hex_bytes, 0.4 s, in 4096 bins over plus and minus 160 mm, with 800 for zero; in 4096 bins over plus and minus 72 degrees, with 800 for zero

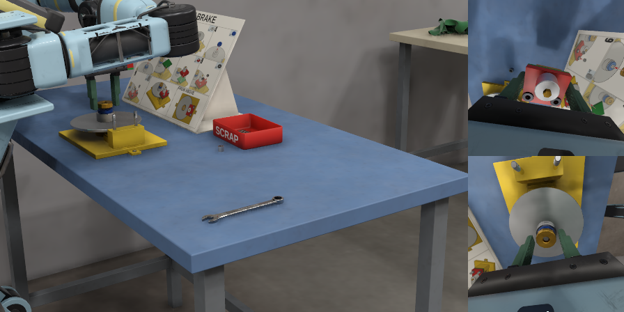R -318 444 1796, 0 100 0, -78 0 -63, 48. L -330 399 2039, 0 100 0, 84 0 54, 76. Base. Camera 533, -1 31 95, 100 2 0

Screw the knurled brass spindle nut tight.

8078007FE7FD80625990080080080080080080066D800800800
